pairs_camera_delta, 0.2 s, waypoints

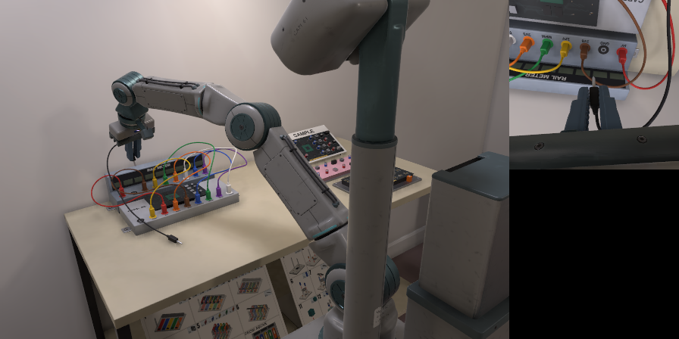R -344 -43 1173, -17 70 70, -72 39 -57, 11. Base. Camera 570, -5 -92 -39

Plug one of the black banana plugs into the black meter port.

position x=-14 y=+37 z=+18 rotation rx=+3.0 ry=+2.2 rz=+8.2 grip=-11 | base forward=+0 left=+0 turn_left=+0.0
